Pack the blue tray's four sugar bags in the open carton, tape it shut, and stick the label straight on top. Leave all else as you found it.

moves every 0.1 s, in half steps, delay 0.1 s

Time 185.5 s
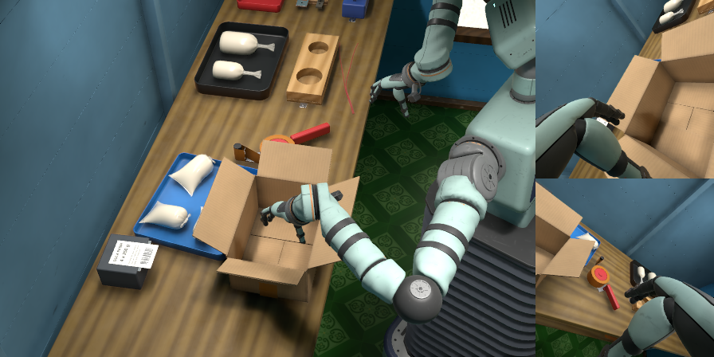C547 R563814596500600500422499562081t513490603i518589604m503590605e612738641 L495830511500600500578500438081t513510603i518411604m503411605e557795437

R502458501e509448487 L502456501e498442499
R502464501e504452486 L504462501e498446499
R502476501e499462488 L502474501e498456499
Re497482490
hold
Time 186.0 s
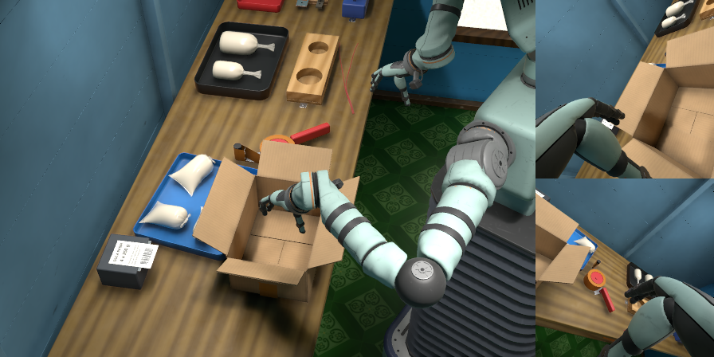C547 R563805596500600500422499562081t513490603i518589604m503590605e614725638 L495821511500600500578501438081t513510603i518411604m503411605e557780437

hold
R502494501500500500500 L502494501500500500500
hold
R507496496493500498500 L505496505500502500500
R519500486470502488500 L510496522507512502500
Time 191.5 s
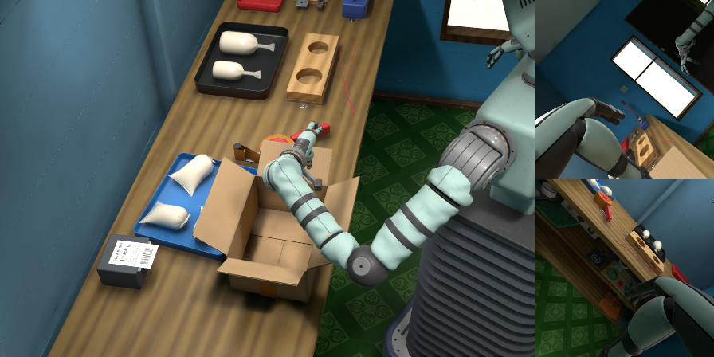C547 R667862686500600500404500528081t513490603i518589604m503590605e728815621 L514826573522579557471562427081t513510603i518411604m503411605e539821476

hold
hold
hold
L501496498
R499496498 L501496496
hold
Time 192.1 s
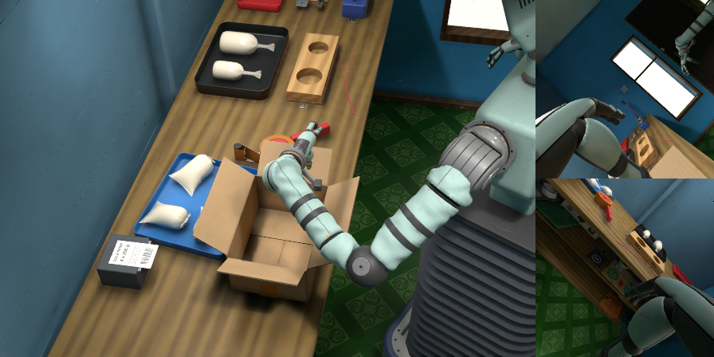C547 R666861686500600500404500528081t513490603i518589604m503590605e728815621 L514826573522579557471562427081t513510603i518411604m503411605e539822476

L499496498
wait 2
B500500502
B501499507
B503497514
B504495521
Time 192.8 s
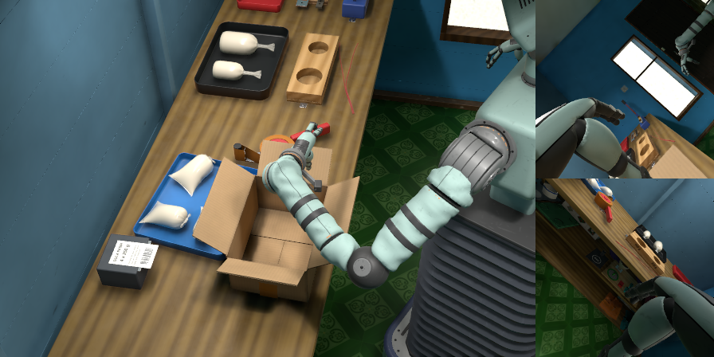C547 R665861687500600500404500527081t513490603i518589604m503590605e727815622 L514826571522579558472562426081t513510603i518411604m503411605e539821475

B505494528
B506493534
B508492541
B509491547
B510489552
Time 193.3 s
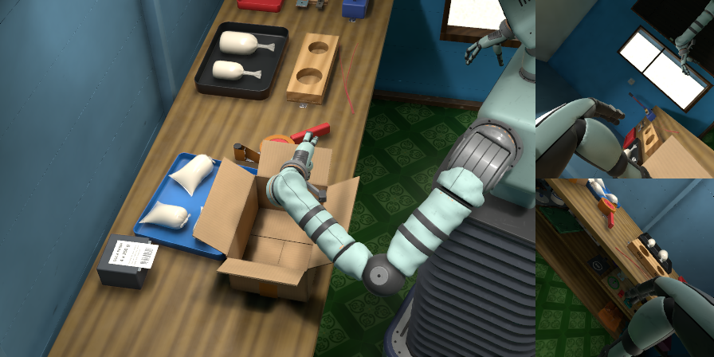C547 R648861694500600500401500516081t513490603i518589604m503590605e717815637 L511826562515579560481562424081t513510603i518411604m503411605e548821469

B511488557
B512488563
B513487567
B514486571
B514485574
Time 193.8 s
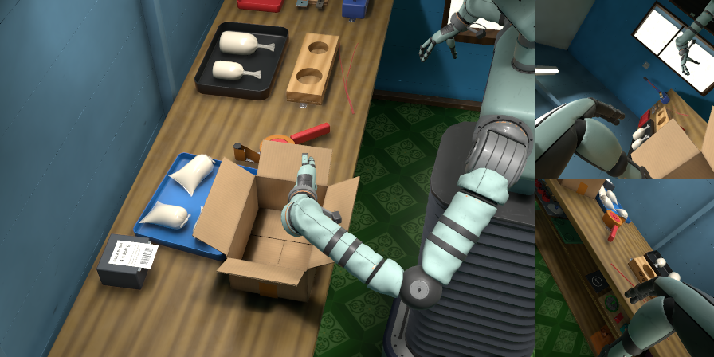C547 R613861703500600500400500493081t513490603i518589604m503590605e693815663 L510826543501579562498562421081t513510603i518411604m503411605e566821461

B515485577
B516484579
B516484581
B516484582
B516484583
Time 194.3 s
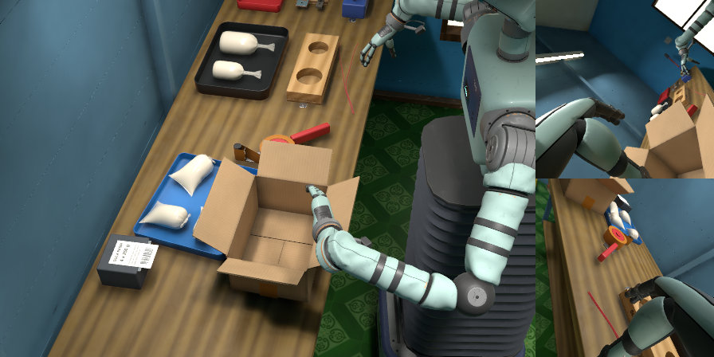C547 R566861701500600500407500464081t513490603i518589604m503590605e654815687 L515826518483579559522562424081t513510603i518411604m503411605e593821457

B516484582
B516484581
B516484580
B515485579
B514485577
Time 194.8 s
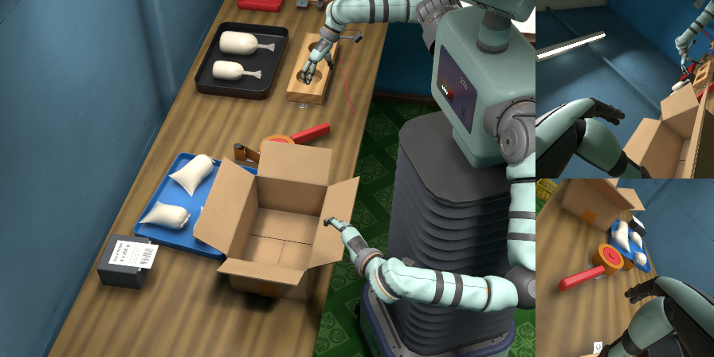C547 R523861687500600500421500439081t513490603i518589604m503590605e607815699 L526826497467579552542562434081t513510603i518411604m503411605e621821461

B514485573
B514486569
B513487565
B512488561
B510489556
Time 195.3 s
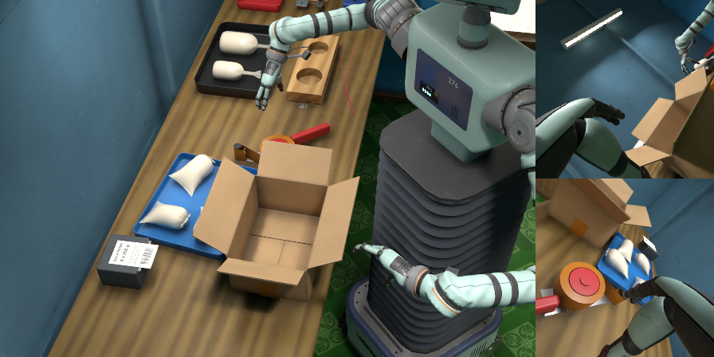C547 R484861659500600500443500418081t513490603i518589604m503590605e565815697 L544826478453579539561562450081t513510603i518411604m503411605e643821471

B509490551
B509491545
B508492538
B506494532
B504495525
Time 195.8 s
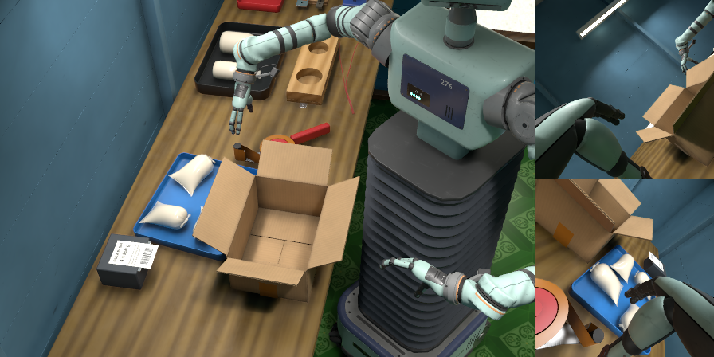C547 R466861638500600500458500409081t513490603i518589604m503590605e537815688 L556826471446579530568562461081t513510603i518411604m503411605e656821482

B503496519
B502498512
R502496501
hold
hold
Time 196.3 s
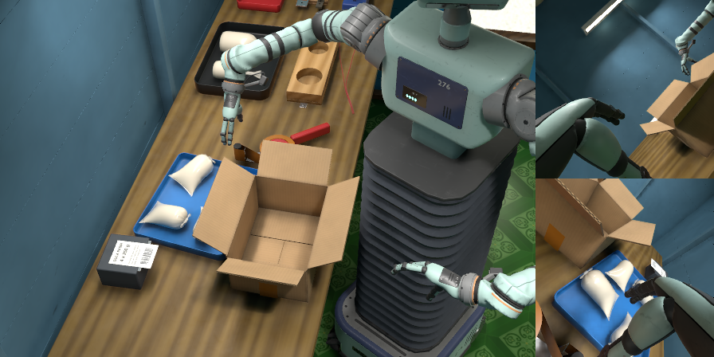C547 R459861628500600500465500406081t513490603i518589604m503590605e529815685 L562826468444579526571562466081t513510603i518411604m503411605e661821486

R502512470500498500500
R500528442500496500500
R498532432500496500500
R500532432500496500500
R501532431500494500500
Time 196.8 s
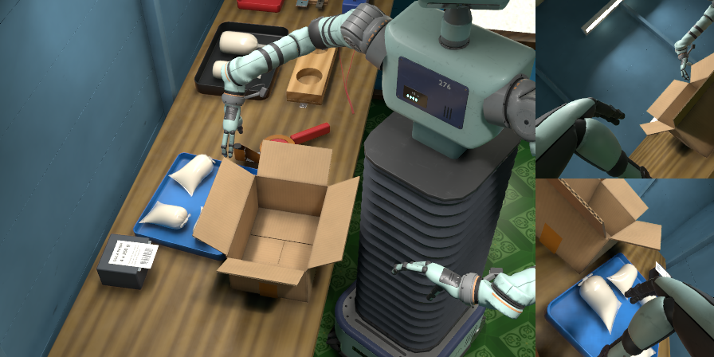C547 R459867618500600500467500405081t513490603i518589604m503590605e525819680 L563826468444579526571562466081t513510603i518411604m503411605e660821486

R501530431
R506530432499498502500e487540454
R507528438499498502500e494538456
R506516463
R503502489
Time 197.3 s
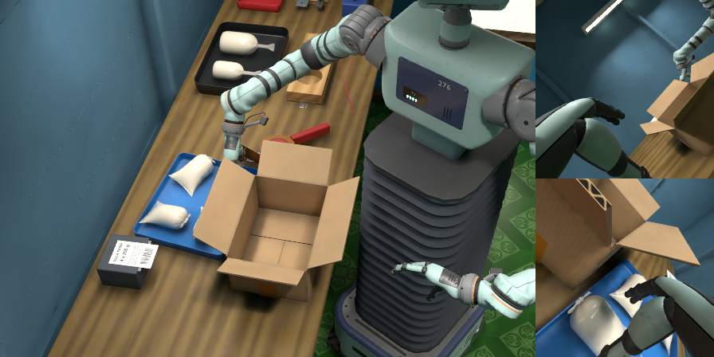C547 R460876599500600500471500404081t513490603i518589604m503590605e520829668 L562826468444579526571562466081t513510603i518411604m503411605e661821486

hold
hold
hold
hold
R506526498
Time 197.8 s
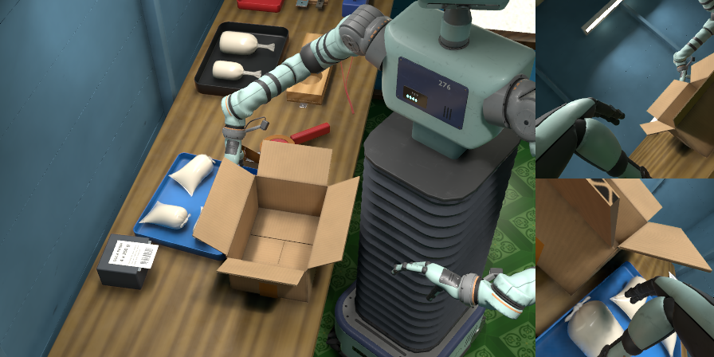C547 R460877597500600500471500404081t513490603i518589604m503590605e519829667 L562826468444579526571562466081t513510603i518411604m503411605e661821486

R507554496500502500500
R506560498
R504554501
R501530502
hold
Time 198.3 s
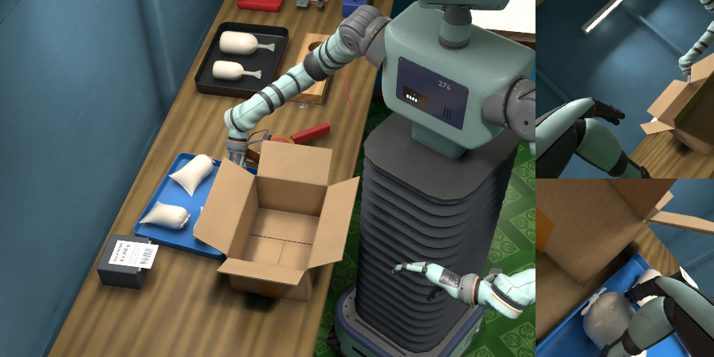C547 R461890597500600500470500405081t513490603i518589604m503590605e522834663 L562826468444579526571562466081t513510603i518411604m503411605e661821486

hold
Rt500502501i500498501m500497500
Rt500508501i500492501m500492500
Rt500511501i500489501m500488500
Rt500512500i500488500m500488500
Rt500512500i500489500m500488500
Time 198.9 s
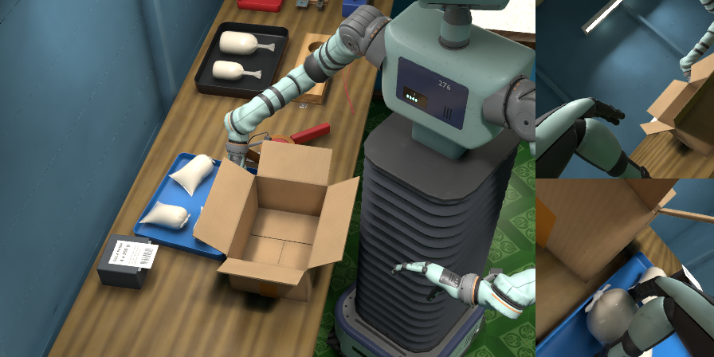C547 R461891597500600500470500405077t513494604i518584606m503585605e522834663 L562826468444579526571562466081t513510603i518411604m503411605e661821486

Rt500512500i500489500m500488500
Rt500513500i500488500m500488500
R502498501t500503500i500499500m500498500
Rt500509500i500496500m500499500
Rt501516499i500492500m500497499
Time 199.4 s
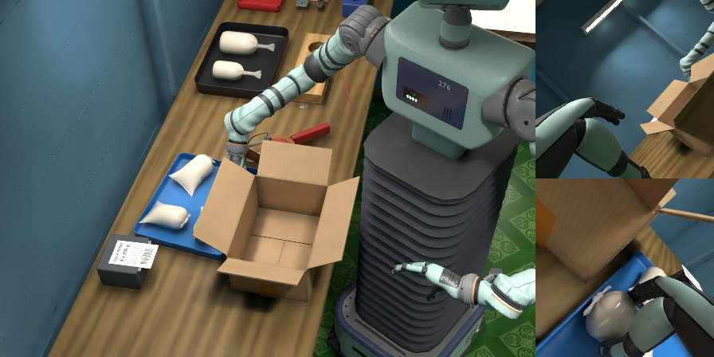C547 R461891597500600500470500405051t512507605i518570606m504570606e522834663 L562826468444579526571562466081t513510603i518411604m503411605e661821486

Rt501520498i500488499m500494499
hold
Rt502517497i500489498m500493499
Rt502516497i500489499m500492499
Rt502516497i500489499
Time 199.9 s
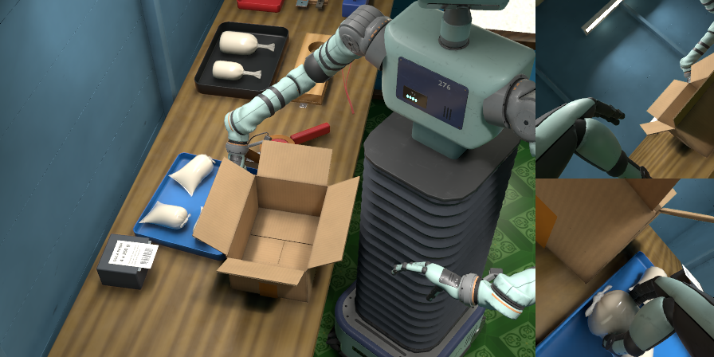C547 R461891597500600500470500405041t512514604i518566605m504569605e522834663 L562826468444579526571562466081t513510603i518411604m503411605e660821486

Rt501516497i500489499m500493499
Rm500493499
Rt502516497i499490498m500493499
Rt502516497i499490498m500493499
Rt502516497
Rt502516497m500493499
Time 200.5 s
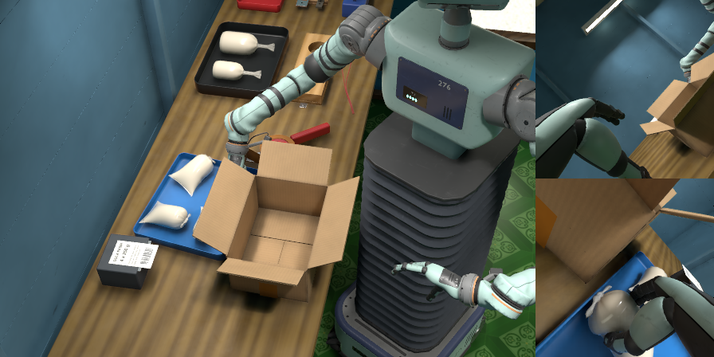C547 R461891597500600500470500405035t512517604i517563605m504565605e522834663 L562826468444579526571562466081t513510603i518411604m503411605e660821486

R501492502t502515497m500494499
R503470510500496500500t502513498i500492499
R503442520502492501500t501511498i500493499m500495499e493476527
R501424527502488501500t500508499i500495500m500496499e487464537
R498410532502486501500t500507499i501497500e478452541
R495402533502484501500t500505499i501497500
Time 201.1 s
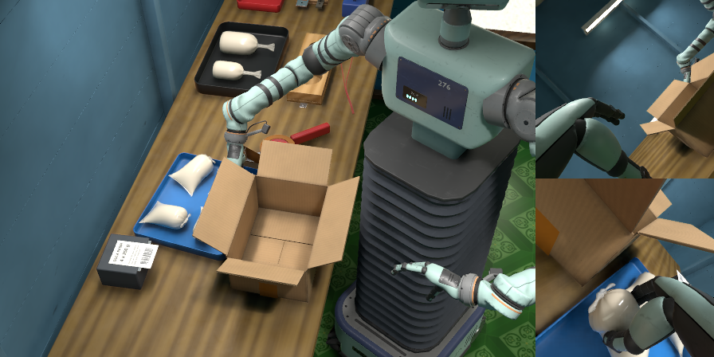C547 R461881600499600501475501403034t513517605i517562605m504565606e521829668 L562826468444579526571562466081t513510603i518411604m503411605e661821486

R494400531502482501500t500505499i501497499m500496499
R494398524505478503500t500505499i500498499
R499396517505476503500t500509499i500496499
R507396502505472503500t500514498i500493499m500494499e461434517
R515398487507470502500t501519496i500490498m500492498e457436508
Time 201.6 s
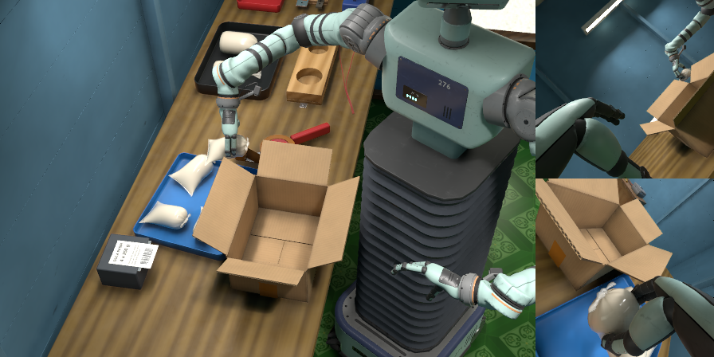C547 R459857607496600504492504400039t513513605i518564605m504566606e512811679 L562826468444579526571562466081t513510603i518411604m503411605e660821486

R524408468507468504500t501520496i500489498
R536422450507466504500t500516496i500491498
R544440436507466502500t500511498i500494500m499495499
R551460423507466502500t499508499i500496500m499496499
R554480418505466503500t499506499i500497500m499497499e441478444
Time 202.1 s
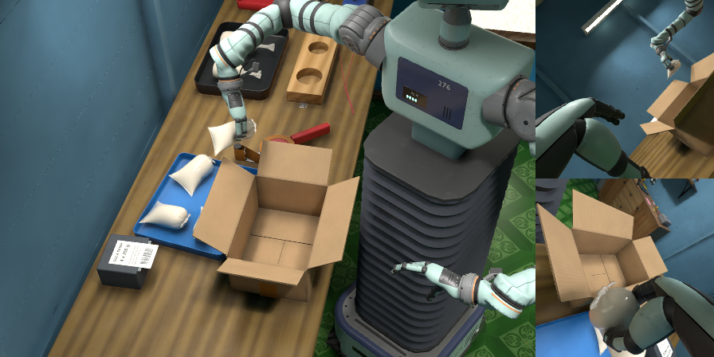C547 R467832597490599510524512404032t514518604i518561605m504564605e499795677 L562826468444579526571562466081t513510603i518411604m503411605e661821486

R555494416505466503500t499505499i500497499e444502433
R555510416505468505500t500505499i500498499
R555522416505470505500m500496499
R554536418503468503500t500509499i500495500m500495499
R551548423503468503500t500514498i500492499m500493499
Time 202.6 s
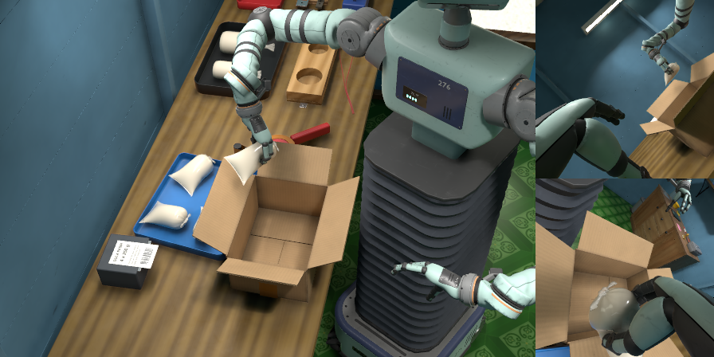C547 R480832577484598513550520415038t513514605i518564605m503566606e483795658 L562826468444579526571562466081t513510603i518411604m503411605e661821486

R546562433505468503500t501520496i500488498m500491498e492572413
R538574444505468503500t501518496m500492498
R528584459505468503500t500513497i500493499m500494498
R520586474504470505500t500509499i500495500m500495499
R511554489501480504500t500506499i500497500m500496499
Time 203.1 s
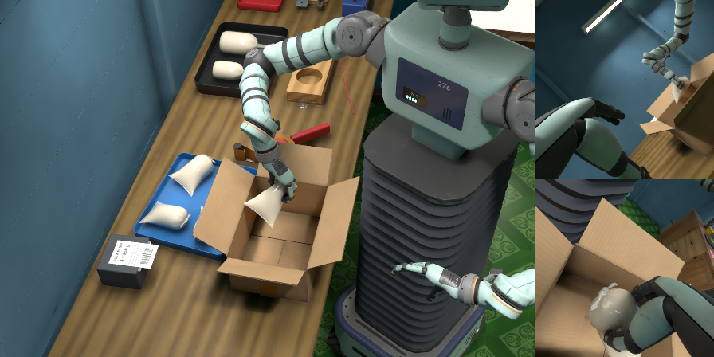C547 R491852557477596513574526438031t513519604i518561605m503564606e482812636 L562826468444579526571562466081t513510603i518411604m503411605e661821486

R506516498t500505499i500497499m500496499
Rt500505499i500497499
Rt500505499m500496499
Rt500507499
R501496502500500500500t500511499i500494500m500494499
